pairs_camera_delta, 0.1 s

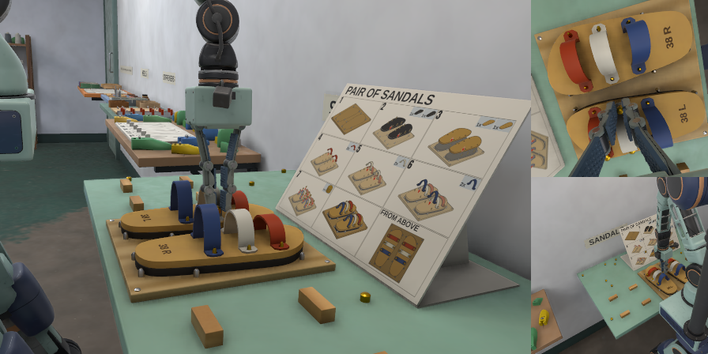R -78 37 757, -2 99 15, -91 5 -42, 12. Base. Camera 283, 5 -97 -23

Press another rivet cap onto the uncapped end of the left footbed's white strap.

position x=+0 y=+5 z=+1 rotation rx=+0.0 ry=+0.0 rz=+0.0 grip=-12
